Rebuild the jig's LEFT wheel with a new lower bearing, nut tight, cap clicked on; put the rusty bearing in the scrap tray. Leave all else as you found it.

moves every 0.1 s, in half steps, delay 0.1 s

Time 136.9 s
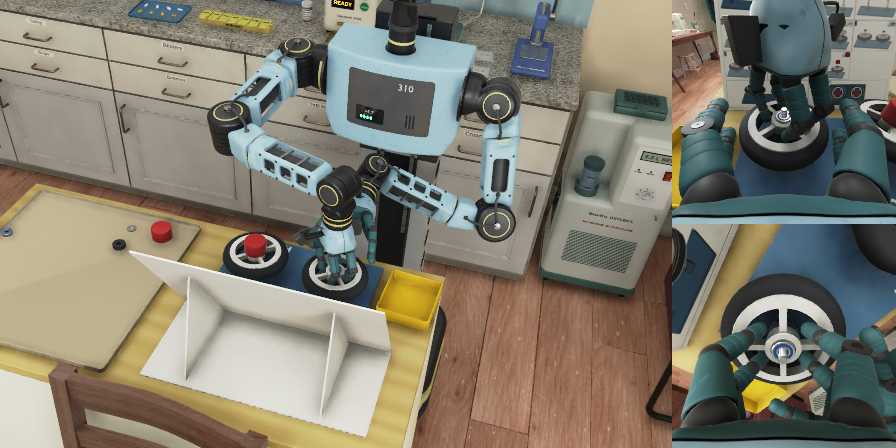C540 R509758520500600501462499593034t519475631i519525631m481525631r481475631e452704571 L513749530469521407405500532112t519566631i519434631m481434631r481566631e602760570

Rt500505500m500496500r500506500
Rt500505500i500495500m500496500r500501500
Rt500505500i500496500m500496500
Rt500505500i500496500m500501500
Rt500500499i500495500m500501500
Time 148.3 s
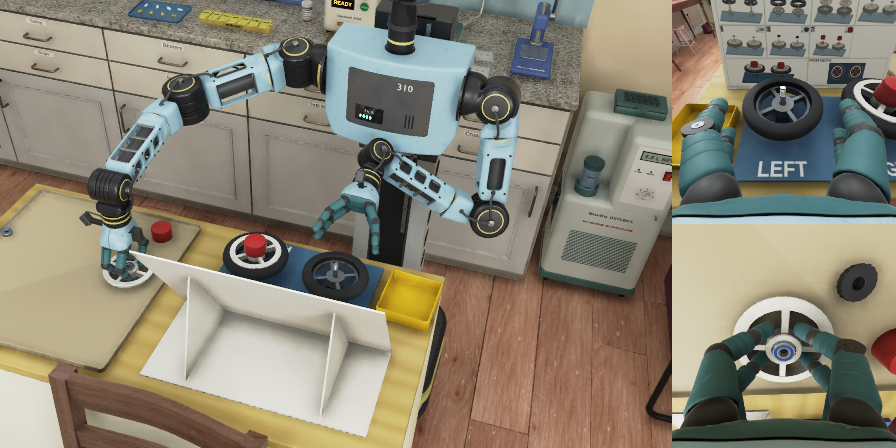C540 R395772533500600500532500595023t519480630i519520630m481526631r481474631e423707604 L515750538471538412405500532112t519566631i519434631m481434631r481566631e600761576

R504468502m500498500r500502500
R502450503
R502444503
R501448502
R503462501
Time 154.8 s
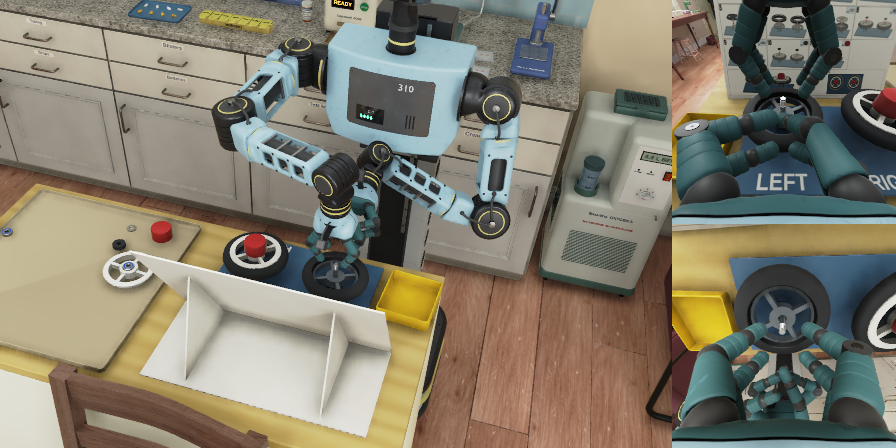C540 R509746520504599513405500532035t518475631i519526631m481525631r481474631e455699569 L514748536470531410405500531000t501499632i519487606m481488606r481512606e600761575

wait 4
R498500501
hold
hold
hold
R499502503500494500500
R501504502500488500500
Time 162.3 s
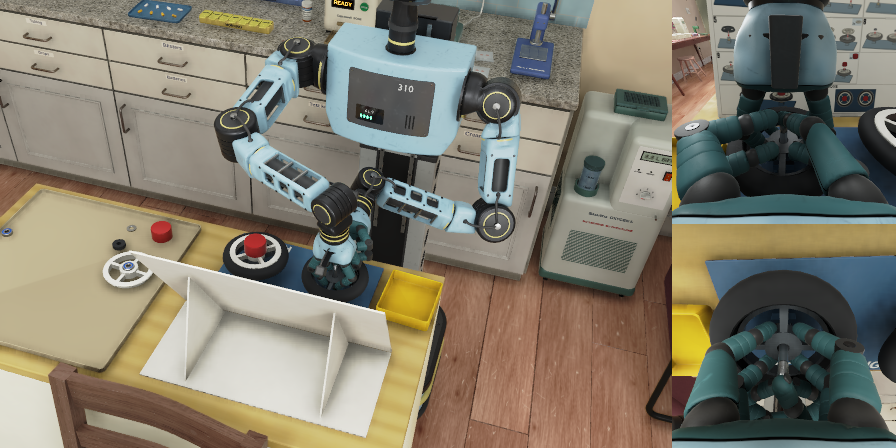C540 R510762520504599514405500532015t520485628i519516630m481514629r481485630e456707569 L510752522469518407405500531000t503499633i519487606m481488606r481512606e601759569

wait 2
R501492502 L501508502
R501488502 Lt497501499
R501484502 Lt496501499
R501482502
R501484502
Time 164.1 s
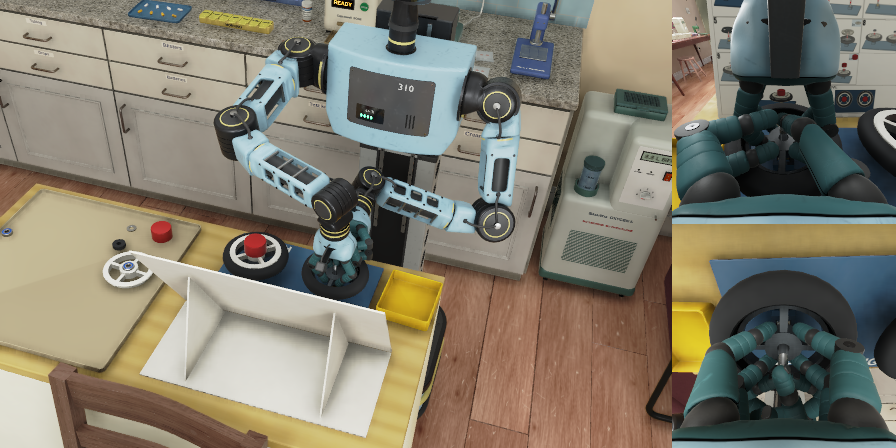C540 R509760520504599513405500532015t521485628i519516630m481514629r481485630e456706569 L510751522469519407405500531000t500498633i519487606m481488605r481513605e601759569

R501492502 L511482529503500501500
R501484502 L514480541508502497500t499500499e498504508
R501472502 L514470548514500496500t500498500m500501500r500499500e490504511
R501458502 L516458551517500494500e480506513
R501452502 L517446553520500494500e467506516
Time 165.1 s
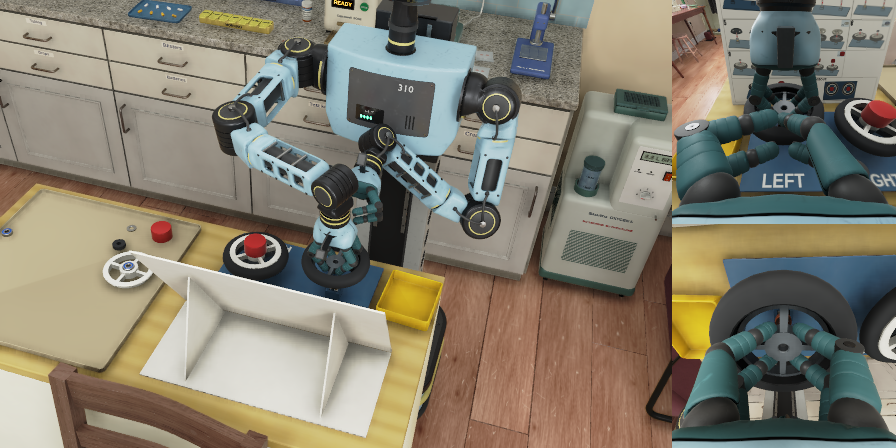C540 R509751520504599514405500532015t521485628i519516630m481513629r481486630e456702569 L515738537470536412405500532000t501500632i519487606m481488605r481512605e593761576

Le488496496
hold
hold
hold
hold
hold
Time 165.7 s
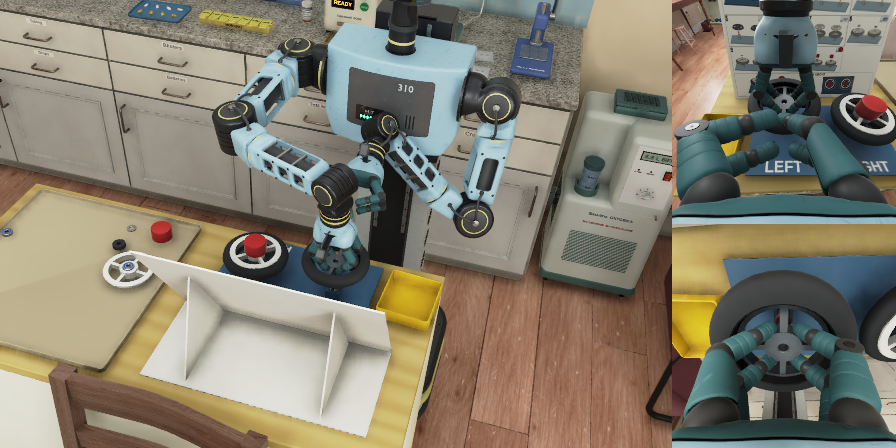C540 R509751520504599514405500532015t521485628i519516630m481513629r481486630e456702569 L517735541471540413405500532000t501500632i519487606m481488605r481512605e590761576

hold
R501498502
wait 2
R501488502
R499476503
R492464505500504500500
R479460511500510500500
R454458517500522500500
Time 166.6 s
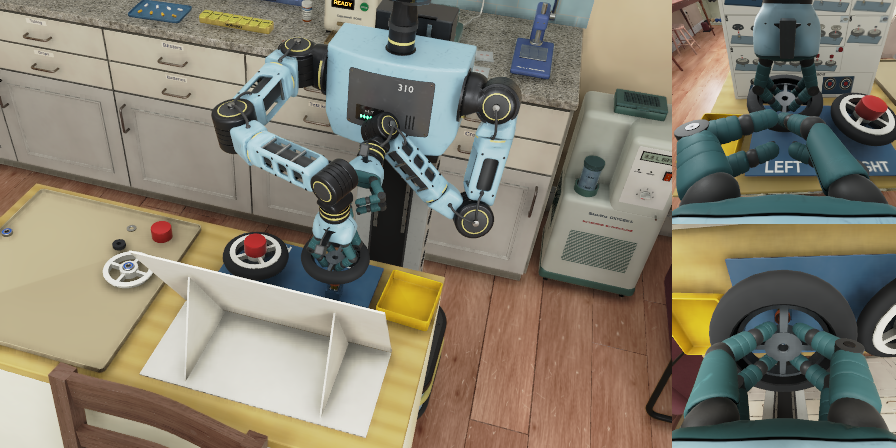C540 R509748520505599514406500533015t521485628i519516630m481513629r481486630e455701569 L517735541471540413405500532000t501500632i519487606m481488605r481512605e591761576

R433460525500534500500
R413464531500544500500
R400468537500548500500
R394476538501550502500
R391482540501552502500
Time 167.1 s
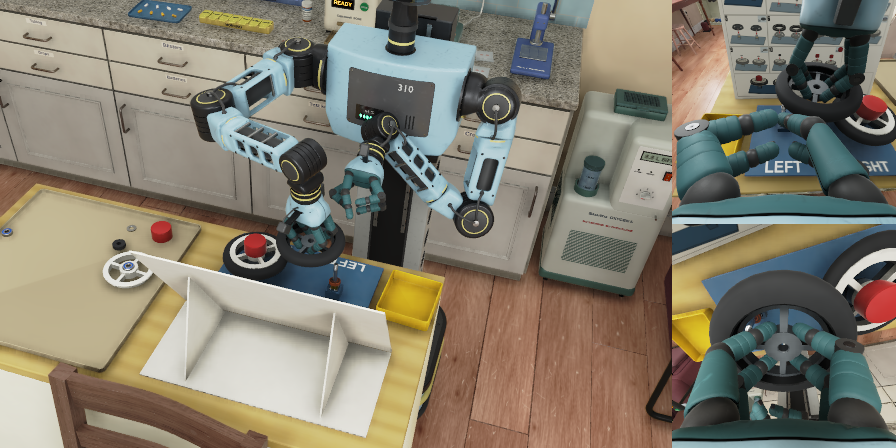C540 R494741525508599511417500555015t521485628i519516630m481513629r481486630e444699576 L517735541471540413405500532000t501500632i519487606m481488605r481512605e591761576

R390490539501552502500
R388494540501552502500 L501500502
R388496540500552500500 L500508500
R389498541500552500500 L500522496
R389498541501552502500 L499542491497498502500
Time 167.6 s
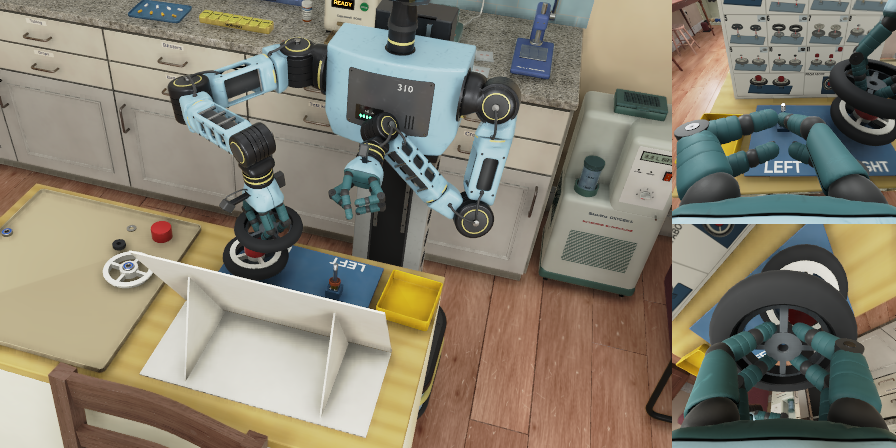C540 R472740532512599508441500581015t521485628i519516630m481513629r481486630e429699591 L516736541471540413405500532000t501500632i519487606m481488605r481512605e591761576

R389498541501552502500 L499558487e540508527
R391498540501552502500 L499556487494500502500e540508529
R391496540501552502500 L500546488
R391496540501552502500 L500528496
R390496539501552502500 L502514499
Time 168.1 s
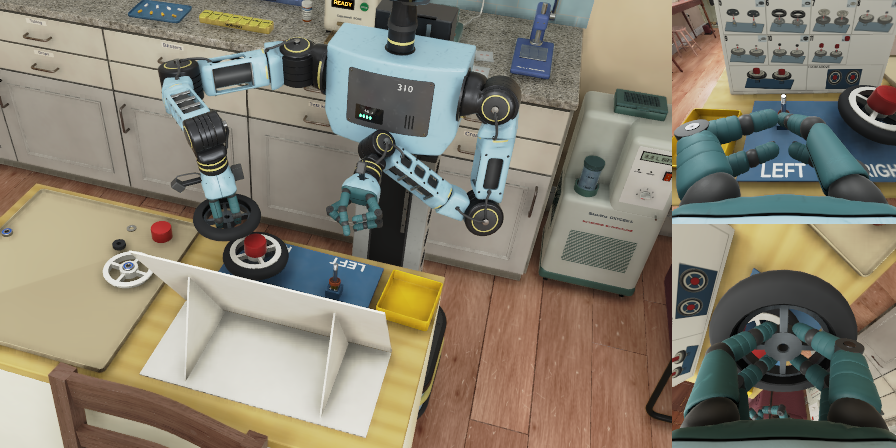C540 R449740540514599504474500597015t521485628i519516630m481513629r481486630e420699608 L515746538471538412405500531000t501500632i519487606m481488605r481512605e597762579

R390496539501550502500
R391496540501550502500
R391496540501552502500
R391496540500552500500
R391496540500552500500
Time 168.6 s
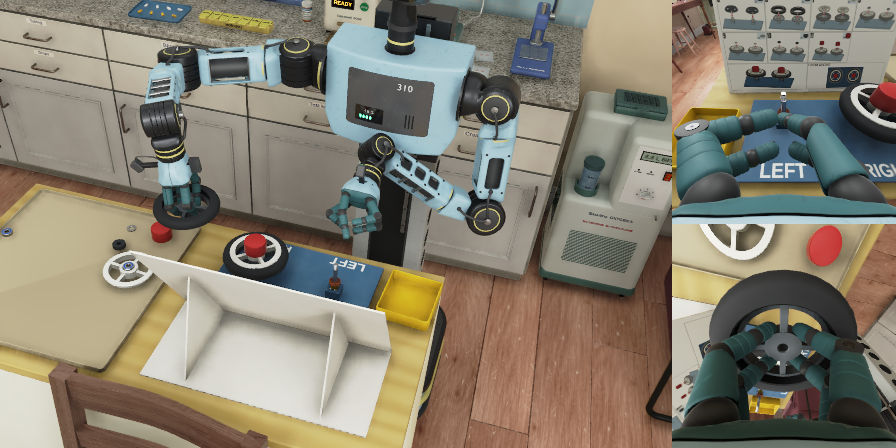C540 R427740547514599499509499600015t521485628i519516630m481513629r481486630e417698622 L515747538471538412405500532000t501500632i519487606m481488605r481512605e599762580

R391496540499552503500
R391496540499552503500
R391496540499552503500
R391496540501552502500
R391498540501550502500
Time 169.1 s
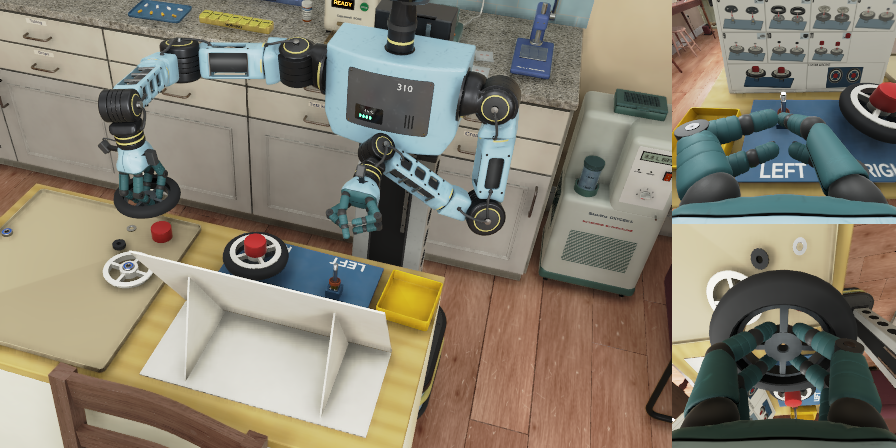C540 R404739555513599494544500590015t521485628i519516630m481513629r481486630e416697631 L515747538471538412405500532000t501500632i519487606m481488605r481512605e599762580

R391500540501550502500
R392504539501552502500
R392514539499552503500
R395528540499552503500
R399550538499548503500
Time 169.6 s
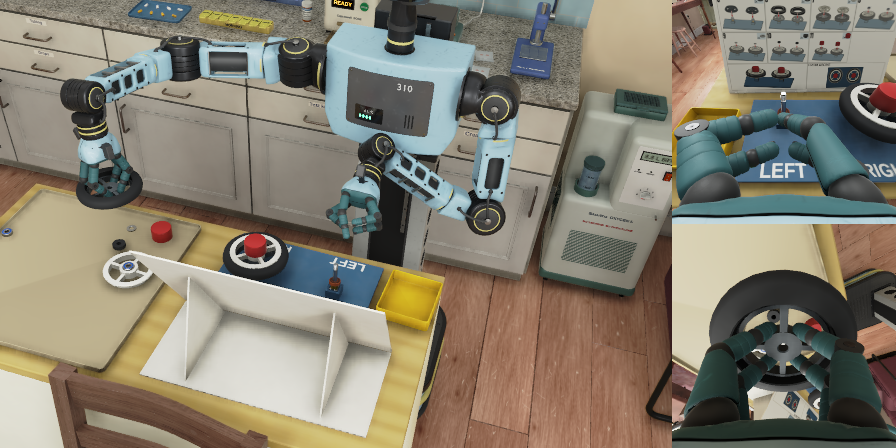C540 R382741562510599490572499569015t521485628i519516630m481513629r481486630e416697633 L515747538471538412405500532000t501500632i519487606m481488605r481512605e599762580

R406574535501544502500
R423600527501536502500
R443616522501528502500e502522470
R466614514499518503500
R482600509
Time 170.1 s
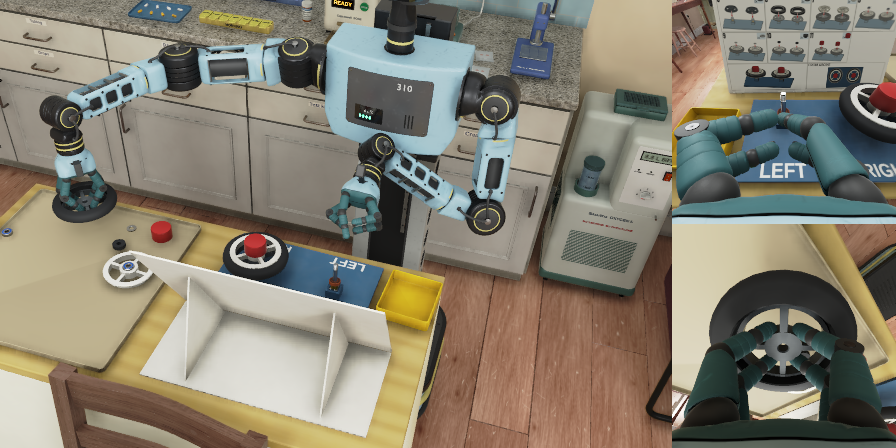C540 R365759568508599489588499547015t521485628i519516630m481513629r481486630e417700628 L515747538471538412405500532000t501500632i519487606m481488605r481512605e599762580

R494574506499504503500
R501550502
R503526501
hold
hold
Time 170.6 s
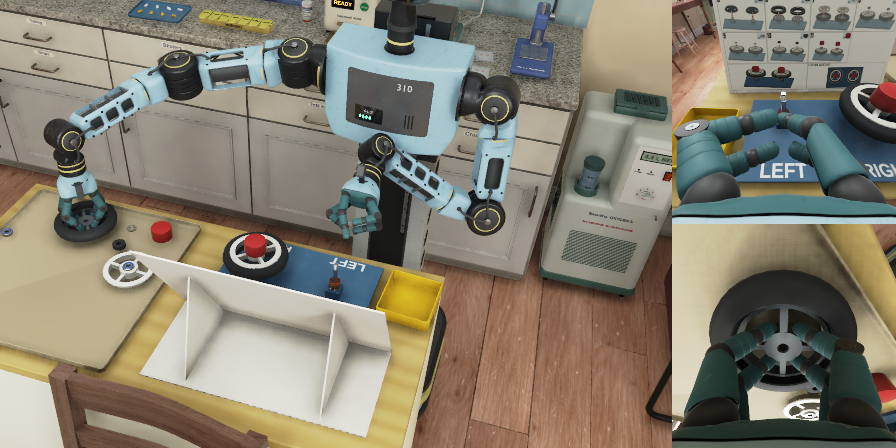C540 R363772569506599488589500545015t521485628i519516630m481513629r481486630e417703625 L515747538471538412405500532000t501500632i519487606m481488605r481512605e599763580

hold
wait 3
R507494500 L504498500
hold
hold
hold
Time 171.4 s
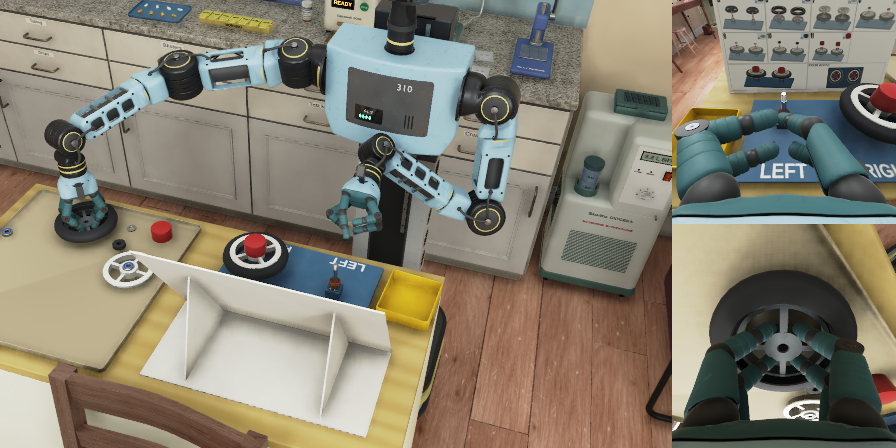C540 R364772569506599488589500545015t521485628i519516630m481513629r481486630e417703626 L516747538471538412405500532000t501500632i519487606m481488605r481512605e599763580

hold
Ri500459470m500461470r500541469
Rt498518491i500468481m500470481r500532480
R503496501t498503499i500489495m500492496r500509495
Rt498491503i500507501m500510502r500491501
Rt498489503i500510501m500513502r500489501
Rt499490502i500510501m500513502r500488501
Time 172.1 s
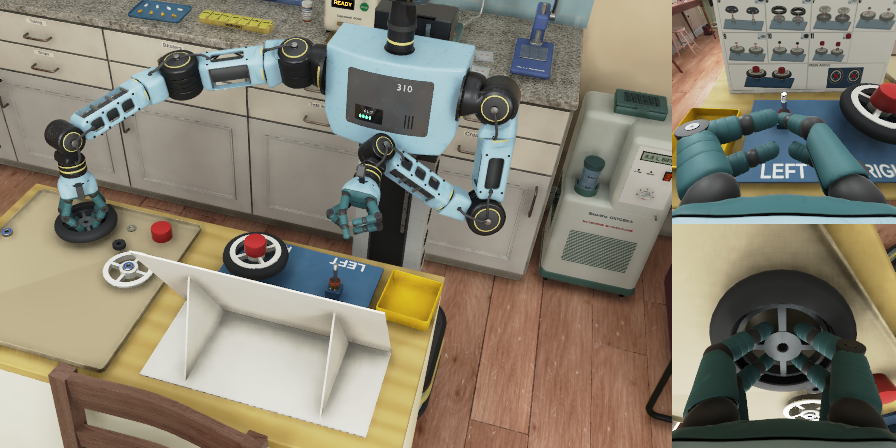C540 R364772569506599488589500545023t520480630i519519630m481517630r481482630e417703626 L516747538471538412405500532000t501500632i519487606m481488605r481512605e599763580

R504488502t498493501i500507501m500508501r500490501
R504478502t499498500i500502500m500502500r500496500
R504458502t500501499r500501500
R503444501
R503444501
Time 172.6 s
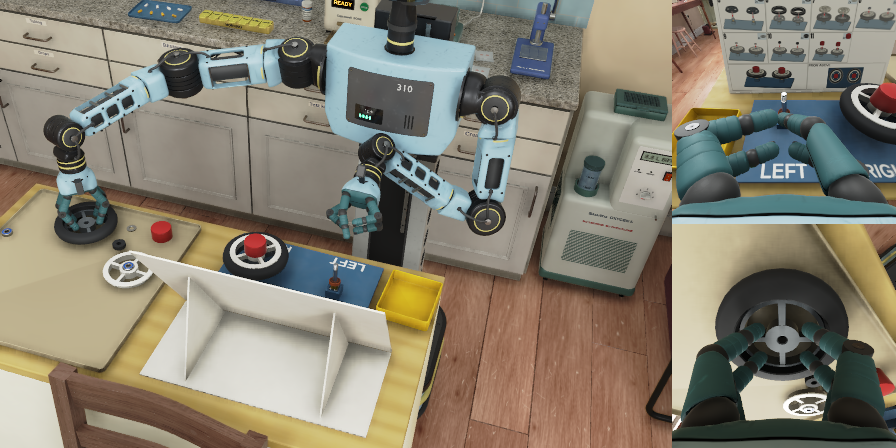C540 R364768569506599488590500545037t518473631i519526631m481526631r481473631e417703626 L516747538471538412405500532000t501500632i519487606m481488605r481512605e599763580

R503454501t500501500
R504470502
hold
hold
hold
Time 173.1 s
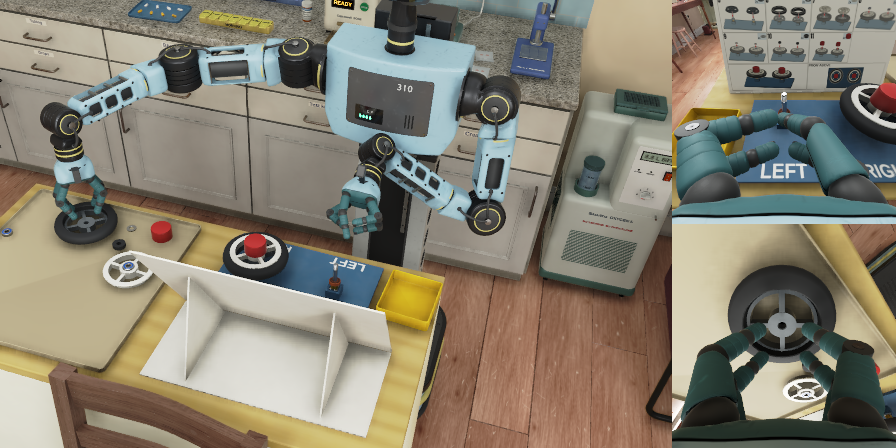C540 R364761569506599488589500545036t518474631i519526631m481526631r481474631e417700628 L516747538471538412405500532000t501500632i519487606m481488605r481512605e599763580

hold
R503486501500502500500t500502500i500497500m500496499r500504499
R504472500501504502500t500506499i500491498m500490498r500510498
R514448496504508502500t500502499i500497499m500496499r500504499
R531428490504512502500t500499501i500501501m500502501r500498501
R560418479507518503500t500497501i500504501m500505501
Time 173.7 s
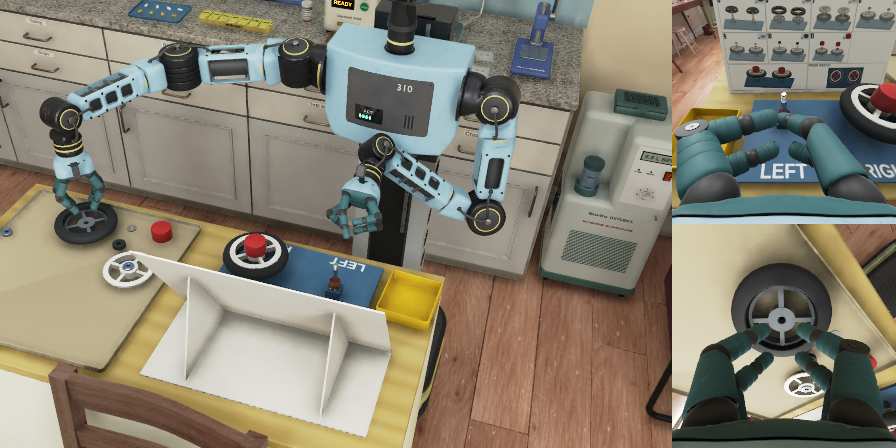C540 R365756568505599489591500542027t518478630i519521630m481520630r481480630e417699628 L516747538471538412405500532000t501500632i519487606m481488605r481512605e599763580

R588418471507522503500
R613434462508524502500
R628452455508524502500
R637472452508522502500
R641486449507520500500
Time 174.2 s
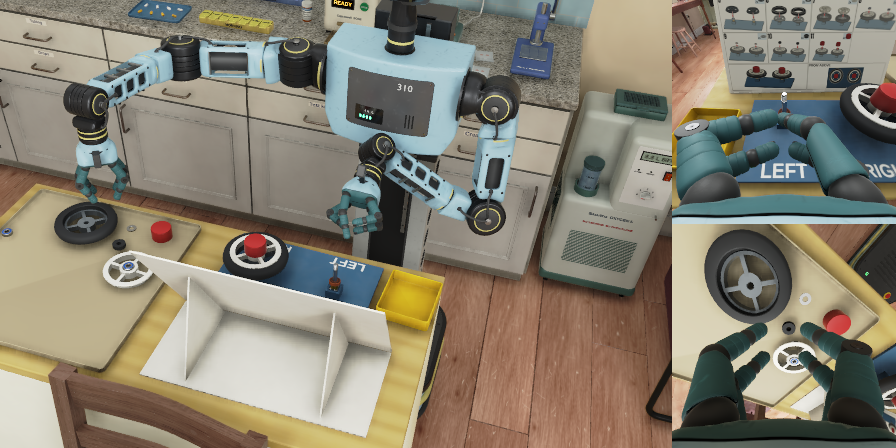C540 R383743561501600493596501528033t518475631i519525631m481525631r481475631e416696633 L516747538471537412405500532000t501500632i519487606m481488605r481512605e599763580

R643494450507520500500
R645498449507520500500
R645498449509520499500
R645500449508520497500e502502440
R645500449508518497500
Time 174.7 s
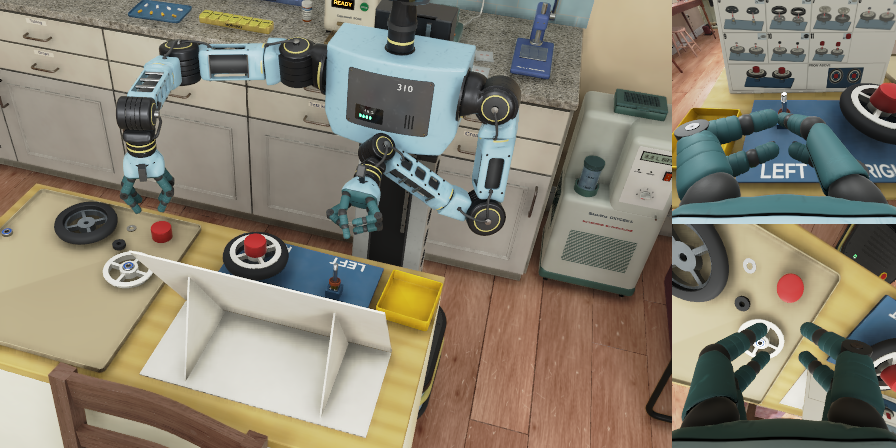C540 R410742551499600498599501515033t518475631i519525631m481525631r481475631e416697629 L516747538471537412405500532000t501500632i519487606m481488605r481512605e599763580

R645500449506518498500
R643500450506518498500
R643500450506520498500
R643500450506520498500
R643498450507520500500
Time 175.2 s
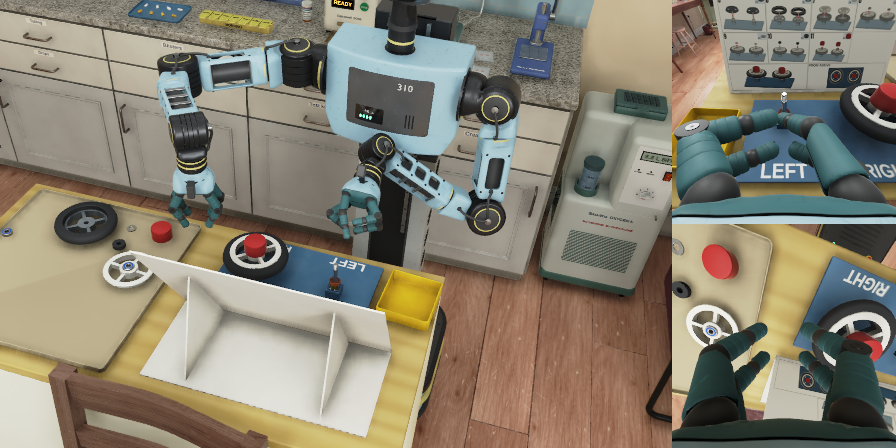C540 R438742541500600503600500501033t518475631i519525631m481525631r481475631e418698614 L516747538471537412405500532000t501500632i519487606m481488605r481512605e599762580

R643498450506518498500
R643498450506518498500
R643500450506520498500
R642500448506520498500e571498399
R641500449506520498500
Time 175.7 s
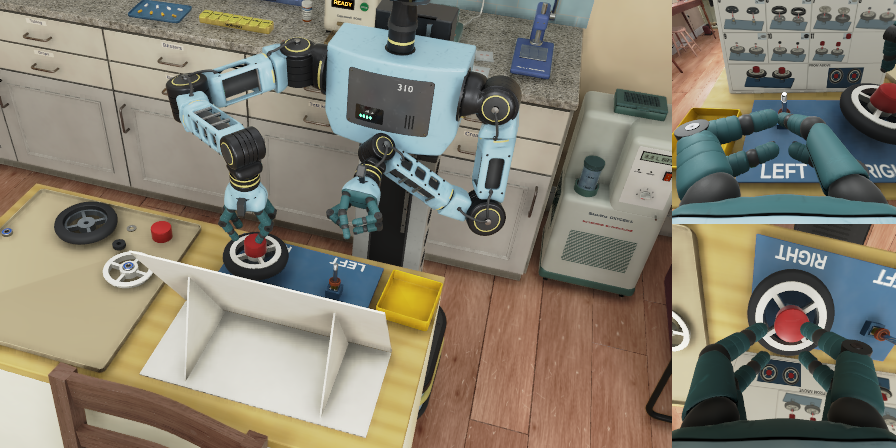C540 R466742531500600508599501488033t518475631i519525631m481525631r481475631e427700593 L516747538471537412405500532000t501500632i519487606m481488605r481512605e599762580

R642500451508518497500e586486408
R642504451508518497500e592480416
R638510453505518497500
R628516455503518498500
R612518460503516498500
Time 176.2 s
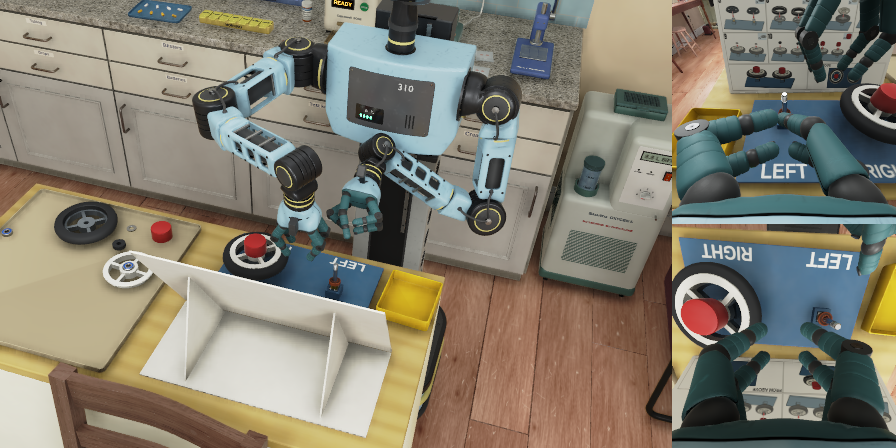C540 R494743520503599514597501475033t518475631i519525631m481525631r481475631e445697575 L516747538471537412405500532000t501500632i519487606m481488605r481512605e599762580

R585518470503512498500
R558514480501510497500
R531508490
hold
hold
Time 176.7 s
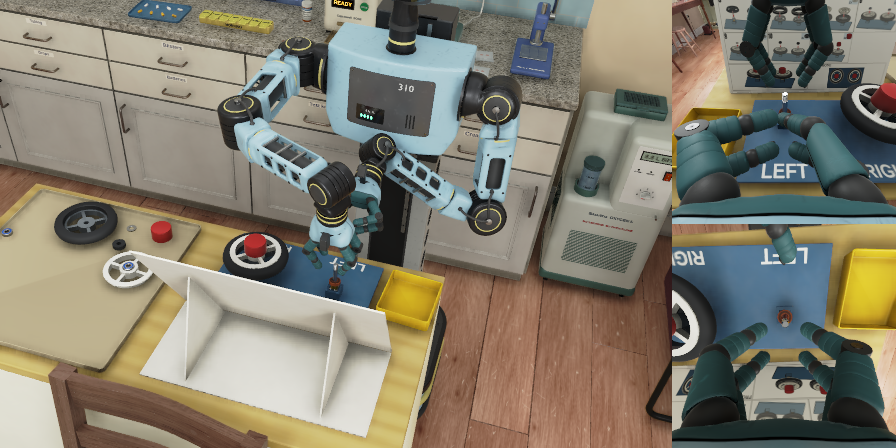C540 R508746515505599516595501468033t518475631i519525631m481525631r481475631e458698567 L516747538471538412405500532000t501500632i519487606m481488605r481512605e599762580

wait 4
R499500503
hold
hold
R499510503
R499520503500498500500
R499538503
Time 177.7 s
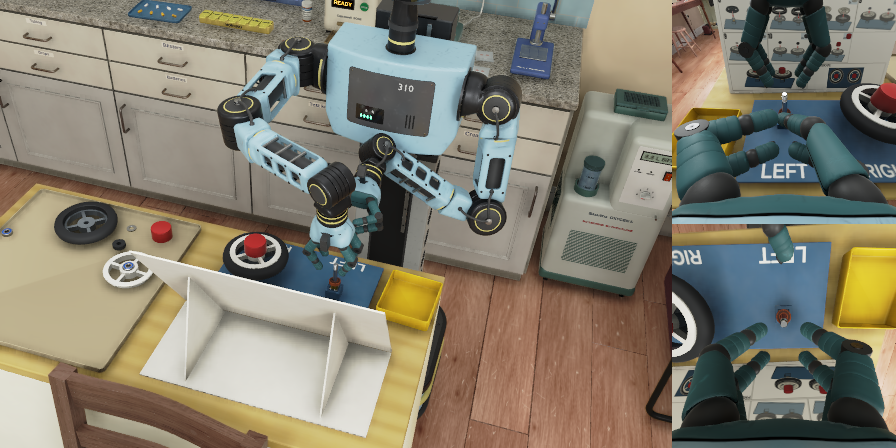C540 R508747515505599515595500468033t518475631i519525631m481525631r481475631e459698567 L516747538471538412405500532000t501500632i519487606m481488605r481512605e599762580

R499550503 L500500500
R499558503 L497502492497500502500
R501560502 L493502481495500503500
R499560503 L487506464489500505500
R501558502 L481508448486500504500
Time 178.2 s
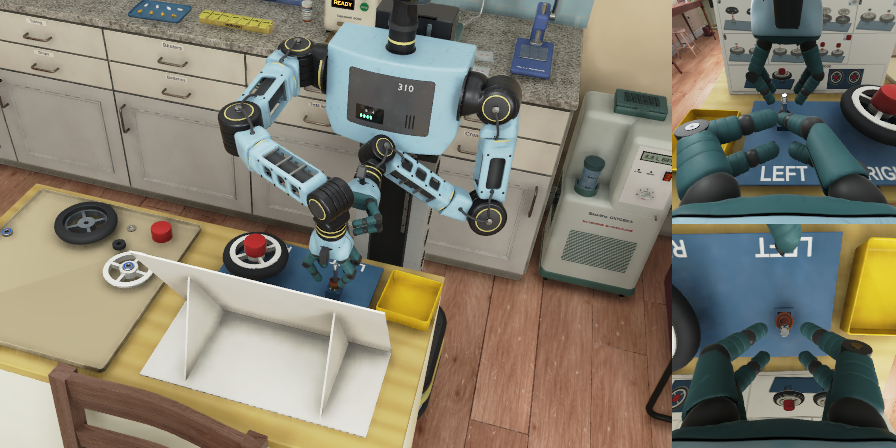C540 R508756515505599515595500469033t518475631i519525631m481525631r481475631e459702568 L515747536471536412405500532000t501500632i519487606m481488605r481512605e599762579

R501550502 L478510438483500506500e502494466
R501538502 L478510436483500506500e501492464
R499524503 L482514445484500505500e502492470
L486516459487500506500e503494479
L492518476
